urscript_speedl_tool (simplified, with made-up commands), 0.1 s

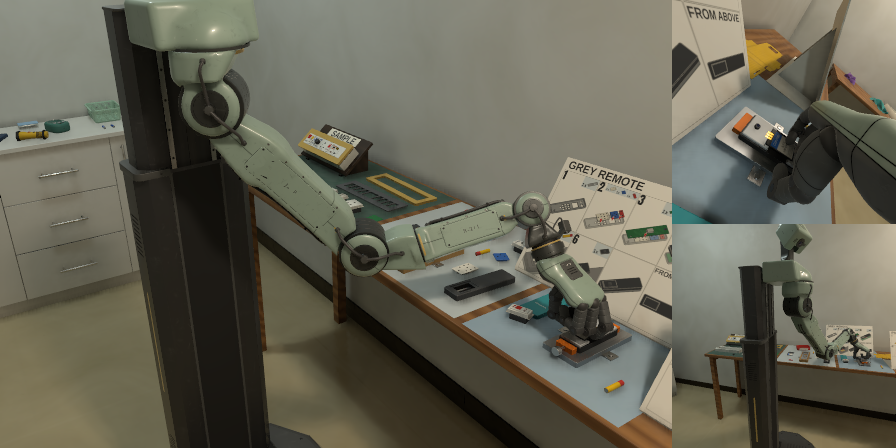R 462 711 1049, 2 100 -1, 53 -2 -85, 22, tips 22 27 129, 23 82 127, 8 52 89, -13 48 80. Base. Camera 737, -1 40 92, 100 3 0

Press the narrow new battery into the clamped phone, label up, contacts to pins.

speedl(in_tool([-0.010, -0.008, 0.012, 0.00, 0.00, 0.00]), a=5)
rq_move(197)
set_thumb([0.000, 0.000, 0.000])
set_index([0.000, 0.015, 0.010])
set_middle([0.000, 0.000, 0.000])
set_ring([0.000, 0.000, 0.000])
set_base([0.000, 0.000, 0.00])
